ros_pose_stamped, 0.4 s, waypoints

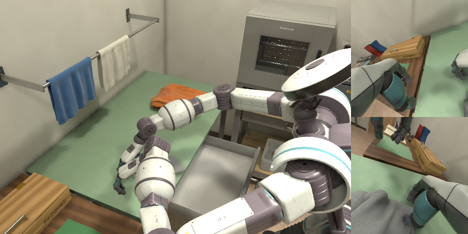R 824 42 823, -1 -2 -100, 48 88 -3, 43, tips 21 26 153, 30 89 154, 6 89 154. L 713 220 939, 1 1 -100, -77 -64 -1, 45, tips 21 -26 153, 30 -91 155, 6 -90 155. Base. Camera 171 953 1938, 34 -75 -57, -91 -42 1
right_pose: {position: {x: 0.8238, y: 0.0424, z: 0.8233}, orientation: {x: -0.248, y: -0.969, z: 0.013, w: 0.003}}
right_gripper: {position: 0.0433}
right_thumb: {thumb_x: 0.0208, thumb_y: 0.0256, thumb_z: 0.1534}
right_index: {index_x: 0.0295, index_y: 0.0892, index_z: 0.1545}
right_middle: {middle_x: 0.0057, middle_y: 0.0893, middle_z: 0.1540}
left_pose: {position: {x: 0.7131, y: 0.2197, z: 0.9385}, orientation: {x: -0.906, y: 0.423, z: -0.002, w: 0.006}}
left_gripper: {position: 0.0445}
left_thumb: {thumb_x: 0.0210, thumb_y: -0.0255, thumb_z: 0.1531}
left_index: {index_x: 0.0296, index_y: -0.0906, index_z: 0.1546}
left_middle: {middle_x: 0.0056, middle_y: -0.0904, middle_z: 0.1550}
base: {forward: 0.0000, left: 0.0000, turn_left: 0.000}

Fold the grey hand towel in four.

right_pose: {position: {x: 0.8244, y: 0.0424, z: 0.8211}, orientation: {x: -0.253, y: -0.968, z: 0.009, w: 0.002}}
right_gripper: {position: 0.0295}
right_thumb: {thumb_x: 0.0211, thumb_y: 0.0318, thumb_z: 0.1534}
right_index: {index_x: 0.0295, index_y: 0.0808, index_z: 0.1545}
right_middle: {middle_x: 0.0057, middle_y: 0.0835, middle_z: 0.1550}
left_pose: {position: {x: 0.7134, y: 0.2202, z: 0.9382}, orientation: {x: -0.906, y: 0.423, z: -0.001, w: 0.008}}
left_gripper: {position: 0.0438}
left_thumb: {thumb_x: 0.0209, thumb_y: -0.0258, thumb_z: 0.1534}
left_index: {index_x: 0.0295, index_y: -0.0907, index_z: 0.1549}
base: {forward: -0.0009, left: -0.0001, turn_left: 0.000}
